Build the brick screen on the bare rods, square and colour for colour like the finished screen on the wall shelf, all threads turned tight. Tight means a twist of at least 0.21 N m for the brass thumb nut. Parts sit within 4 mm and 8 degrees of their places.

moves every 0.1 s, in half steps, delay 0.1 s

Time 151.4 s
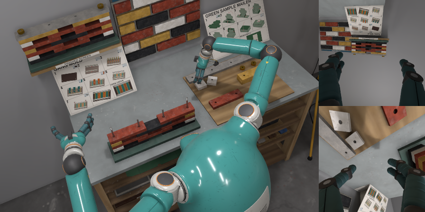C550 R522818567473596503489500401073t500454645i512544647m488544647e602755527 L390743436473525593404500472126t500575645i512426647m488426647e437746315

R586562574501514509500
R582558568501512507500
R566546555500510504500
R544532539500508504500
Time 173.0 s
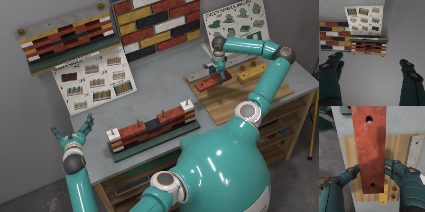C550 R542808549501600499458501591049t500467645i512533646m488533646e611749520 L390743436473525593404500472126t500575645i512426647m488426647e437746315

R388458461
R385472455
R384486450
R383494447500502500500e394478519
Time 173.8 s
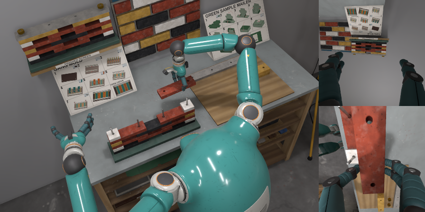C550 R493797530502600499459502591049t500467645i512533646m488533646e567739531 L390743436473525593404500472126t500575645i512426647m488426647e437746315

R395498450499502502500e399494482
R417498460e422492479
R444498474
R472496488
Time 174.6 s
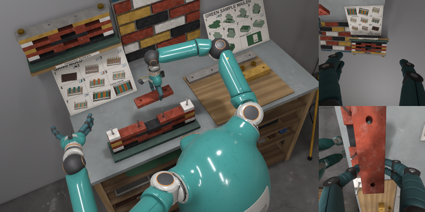C550 R468798518501600498460502592049t500467645i512533646m488533646e541738526 L390743436473525593404500472126t500575645i512426647m488426647e437746315

R486500451
R482498431
R482498427499500502500
R483500434
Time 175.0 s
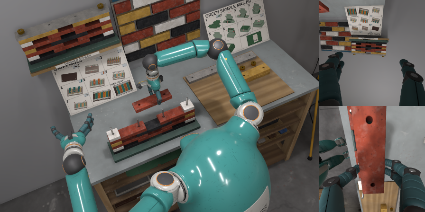C550 R465798509501600499460502592049t500467645i512533646m488533646e538737524 L390743436473525593404500472126t500575645i512426647m488426647e437746315

R488502451
R494510473
R498516490e494500498
R500520500
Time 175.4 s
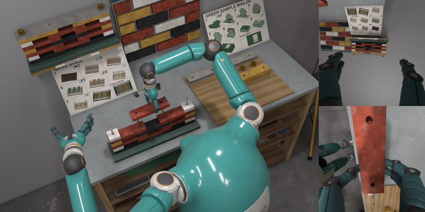C550 R463799498501600498460502592049t500467645i512533646m488533646e533736522 L390743436473525593404500472126t500575645i512426647m488426647e437746315

R500518500
R500518500
R500516500
R502518501
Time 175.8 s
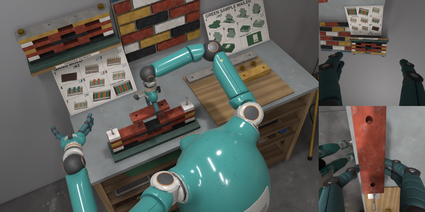C550 R463803498501600498460502592049t500467645i512533646m488533646e533737522 L390743436473525593404500472126t500575645i512426647m488426647e437746315

R500520500
R500536500
R500552500
R502554501
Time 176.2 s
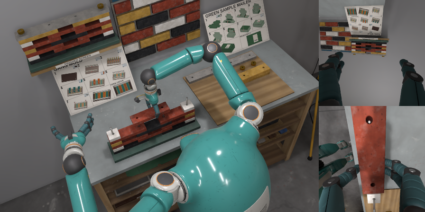C550 R463809498501600498460502592049t500467645i512533646m488533646e532740523 L390743436473525593404500472126t500575645i512426647m488426647e437746315

R500544500
R500530500e496508500
R501520498
R500508500
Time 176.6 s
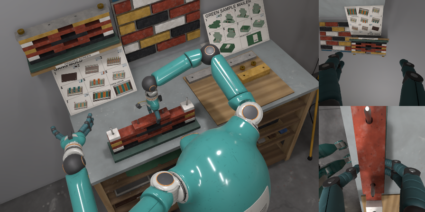C550 R463819498501600498460502592049t500467645i512533646m488533646e531744525 L390743436473525593404500472126t500575645i512426647m488426647e437746315

R500504500
hold
hold
R500500500500502500500t500518495i500485496m500485497
Rt500501500i500499500m500499500
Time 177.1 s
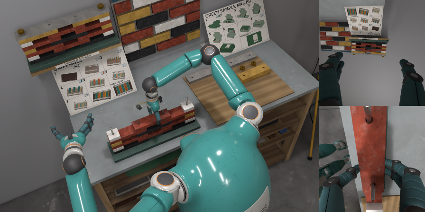C550 R463820498501600498460502592049t500467645i512533646m488533646e531744525 L390743436473525593404500472126t500575645i512426647m488426647e437746315

Rt500499500i500501500m500501500
R500496500t500498500i500503500m500503500
R500472500t500497500i500504500m500504500
R502442501t500493500i500508500m500508500
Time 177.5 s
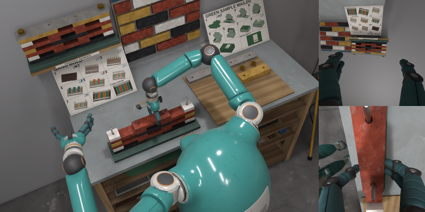C550 R463820498501600498461502592054t500464645i512535647m488535647e531744525 L390743436473525593404500472126t500575645i512426647m488426647e437746315

R512410507t500490500i500508500m500508500
R527398518t500493500
R561426541e571466511
R593466562e604486527
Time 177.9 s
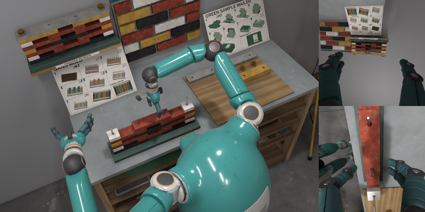C550 R465803500500600498461502592070t500456645i512543647m488543647e536737524 L390743436473525593404500472126t500575645i512426647m488426647e437746315

R610490574501498498500e615502530
R612498574e620510524
R612500574e621512513
R612500574e622518505
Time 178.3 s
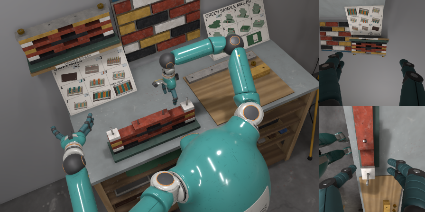C550 R487798514500600499460501592072t500455645i512544646m488544647e560737529 L390743436473525593404500472126t500575645i512426647m488426647e437746315

R612500574e615520495
R612502574e612524487
R610502574500498500500e605522480
R610506574e596524474
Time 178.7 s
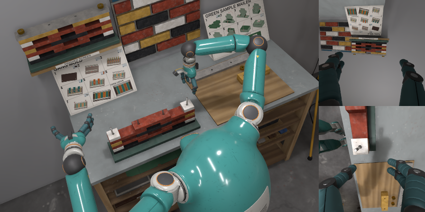C550 R511798530500600499460501592072t500455645i512544646m488544647e586741529 L390743436473525593404500472126t500575645i512426647m488426647e437746315

R610516574e584526471
R608522573e577524468
R606530572e566522468
R604536571
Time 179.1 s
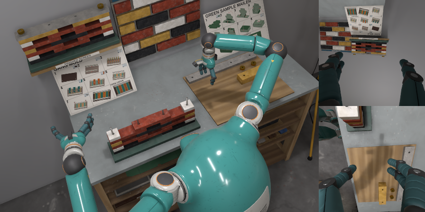C550 R535801546500600499459501591072t500455645i512544646m488544647e605746522 L390743436473525593404500472126t500575645i512426647m488426647e437747315

R604542571501498498500
R604544571
R604542571
R604542571
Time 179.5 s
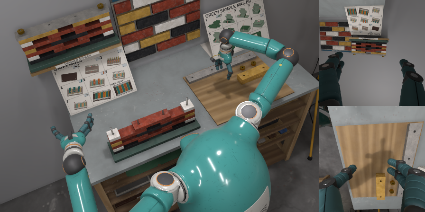C550 R557809561500600498459502591072t500455645i512544646m488544647e616750516 L390743436473525593404500472126t500575645i512426647m488426647e437746315

R605542569
R605542569
R604542571
R604542571503498499500
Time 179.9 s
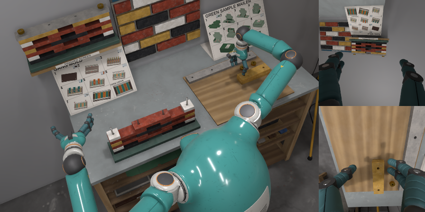C550 R580818577500600498459502591072t500455645i512544646m488544647e619752514 L390743436473525593404500472126t500575645i512426647m488426647e437746315

R601542570
R596540565
R575532552e462516532
R552522536
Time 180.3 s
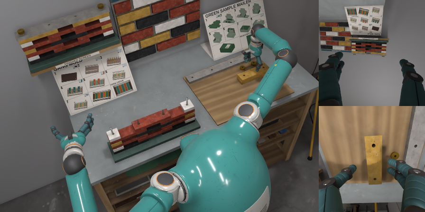C550 R602828591500600498458501591072t500455645i512544646m488544647e614755520 L390743436473525593404500472126t500575645i512426647m488426647e437746315

R524508519
hold
R499500502
R500500500
